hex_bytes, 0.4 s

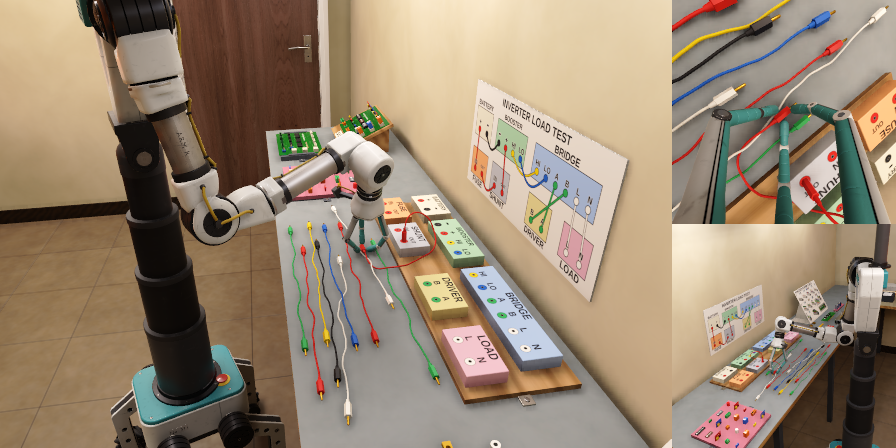R 60 688 1160, -4 93 37, 81 -18 56, 21, tips 0 -16 199, 15 9 200, -14 8 200. Base. Camera 703, -1 47 88, 100 2 0

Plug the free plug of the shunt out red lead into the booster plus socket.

81E81581873495A800EE78008627EC7FA7F47F88677C57F8800800800
